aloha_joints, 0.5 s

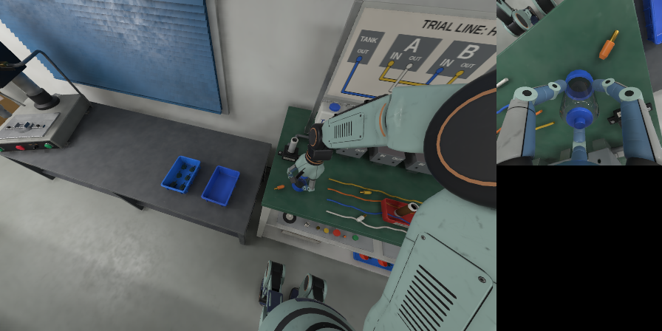R joints -17 22 112 -5 36 -10, 408 129 48, 0 0 -100, 86 50 0, 47, tips 0 -31 147, 27 16 147, -28 16 147. Torso joints 192. Base. Camera 43 231 647, 51 17 -84, 31 -95 0
[-0.289, 0.376, 1.955, -0.081, 0.635, -0.178, 0.33, 0.000, -0.031, 0.147, 0.027, 0.016, 0.147, -0.028, 0.016, 0.147, 0.192, 0.000, 0.000, 0.000]

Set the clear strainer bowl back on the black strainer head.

[-0.292, 0.331, 1.946, -0.077, 0.689, -0.349, 0.20, 0.000, -0.003, 0.134, -0.006, -0.004, 0.127, 0.006, -0.003, 0.127, 0.192, 0.000, 0.000, 0.000]
